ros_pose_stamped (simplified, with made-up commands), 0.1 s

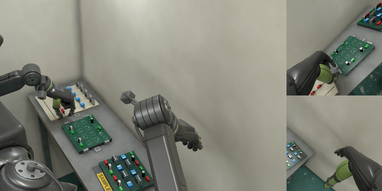R 411 -269 309, 0 0 -100, 100 0 0, 96, tips 15 -12 123, 21 106 124, 4 106 125, -13 107 122, -28 104 102. L 425 297 64, -2 -1 -100, -93 35 1, 9, tips 15 -30 124, 15 -64 125, 6 -43 74, -10 -41 66, -22 -39 60. Base. Camera -88 -646 940, 57 57 -59, 73 -68 6
right_pose: {position: {x: 0.4107, y: -0.2687, z: 0.3091}, orientation: {x: -0.707, y: -0.707, z: 0.000, w: 0.001}}
right_gripper: {position: 0.0960}
right_thumb: {thumb_x: 0.0150, thumb_y: -0.0120, thumb_z: 0.1231}
right_index: {index_x: 0.0211, index_y: 0.1056, index_z: 0.1242}
right_middle: {middle_x: 0.0040, middle_y: 0.1063, middle_z: 0.1253}
right_ring: {ring_x: -0.0125, ring_y: 0.1067, ring_z: 0.1216}
right_little: {little_x: -0.0281, little_y: 0.1044, little_z: 0.1022}
left_pose: {position: {x: 0.4254, y: 0.2970, z: 0.0642}, orientation: {x: 0.568, y: -0.823, z: 0.000, w: 0.012}}
left_gripper: {position: 0.0091}
left_thumb: {thumb_x: 0.0149, thumb_y: -0.0297, thumb_z: 0.1243}
left_index: {index_x: 0.0153, index_y: -0.0642, index_z: 0.1253}
left_middle: {middle_x: 0.0061, middle_y: -0.0435, middle_z: 0.0745}
left_ring: {ring_x: -0.0096, ring_y: -0.0406, ring_z: 0.0660}
left_little: {little_x: -0.0215, little_y: -0.0391, little_z: 0.0596}
base: {forward: 0.0000, left: 0.0000, turn_left: 0.000}

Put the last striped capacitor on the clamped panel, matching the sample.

right_pose: {position: {x: 0.4110, y: -0.2690, z: 0.3087}, orientation: {x: -0.707, y: -0.707, z: 0.000, w: 0.001}}
left_pose: {position: {x: 0.4408, y: 0.3240, z: 0.0632}, orientation: {x: 0.715, y: -0.699, z: 0.005, w: 0.015}}
left_gripper: {position: 0.0090}
left_thumb: {thumb_x: 0.0151, thumb_y: -0.0295, thumb_z: 0.1243}
left_index: {index_x: 0.0151, index_y: -0.0649, index_z: 0.1255}
left_middle: {middle_x: 0.0060, middle_y: -0.0434, middle_z: 0.0745}
left_ring: {ring_x: -0.0097, ring_y: -0.0407, ring_z: 0.0651}
left_little: {little_x: -0.0214, little_y: -0.0391, little_z: 0.0597}
base: {forward: -0.0001, left: 0.0000, turn_left: 0.000}
